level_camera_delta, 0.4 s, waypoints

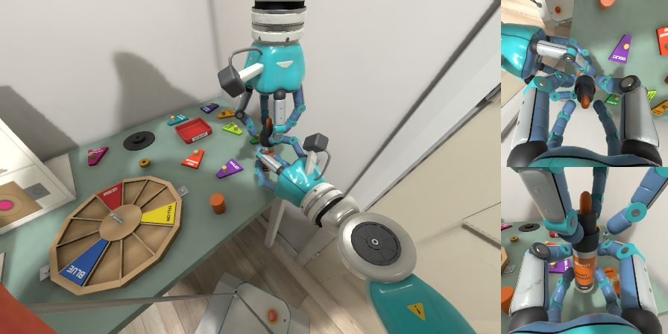R 35 235 242, -49 12 86, 67 69 28, 36, tips 0 -25 122, 25 0 122, 0 25 122, -25 0 122. L 33 177 246, 2 100 -1, -99 2 -16, 40, tips 0 27 123, 27 0 123, 0 -27 123, -27 0 123. Base. Head 23 49. Camera 1109, 0 75 66, 100 0 0

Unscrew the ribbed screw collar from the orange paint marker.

R500500500500500500485t500521489i468503481m502467480r532503480 L500500500500500500476t500488501i489500501m500512500r512500500 B500500500
